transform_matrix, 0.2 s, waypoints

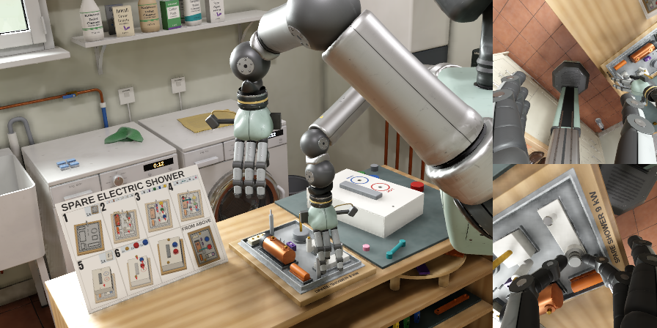R 388 -327 76, -3 4 -100, -39 92 5, 19, tips 0 -19 144, 23 78 145, 0 17 146, -23 81 144. L 485 -28 438, 0 0 -100, 0 -100 0, 126, tips 0 76 145, 23 -74 147, 0 -74 147, -23 -74 147. Base. Camera 232 1002 903, 24 -89 -38, -97 -23 -6
right matrix: -0.922 -0.385 -0.026 0.388 -0.386 0.921 0.045 -0.327 0.006 0.051 -0.999 0.076; gripper: 0.019; thumb: 0.000 -0.019 0.144; index: 0.023 0.078 0.145; middle: 0.000 0.017 0.146; ring: -0.023 0.081 0.144
left matrix: 1.000 0.000 -0.002 0.485 0.000 -1.000 0.002 -0.028 -0.002 -0.002 -1.000 0.438; gripper: 0.126; thumb: 0.000 0.076 0.145; index: 0.023 -0.074 0.147; middle: 0.000 -0.074 0.147; ring: -0.023 -0.074 0.147
base: 0.000 0.000 0.000

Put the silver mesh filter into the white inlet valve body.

right matrix: -0.922 -0.385 -0.025 0.388 -0.386 0.921 0.045 -0.327 0.006 0.051 -0.999 0.077; gripper: 0.025; thumb: 0.000 -0.023 0.144; index: 0.023 0.087 0.140; middle: 0.000 0.020 0.145; ring: -0.023 0.089 0.139
left matrix: 1.000 0.000 -0.001 0.484 0.000 -1.000 0.001 -0.028 -0.001 -0.001 -1.000 0.438
